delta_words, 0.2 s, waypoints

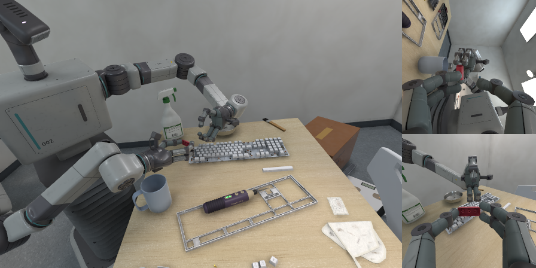R -101 387 562, 64 21 74, 76 0 -65, 37, tips 0 -27 145, 12 27 146, -12 27 146. L -46 366 605, -65 0 -76, 0 -100 0, 23, tips 0 21 129, 12 -20 131, -12 -20 131. Camera 581, -6 53 85, 99 11 0

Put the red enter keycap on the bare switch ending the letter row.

R right 8 up 17 near 7 tipaway 7 tipright 6 close 15t500510498i500493499m500492498 L left 13 near 15 tipaway 0t500500500i500500500m500500500
